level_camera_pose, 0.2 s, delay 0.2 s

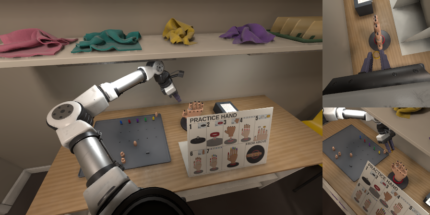R 96 400 522, 55 83 9, 17 -1 -99, 21. Base. Camera 629, 0 67 74, 100 0 0
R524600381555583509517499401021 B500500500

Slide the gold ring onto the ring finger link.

R544599376556583507513499401000
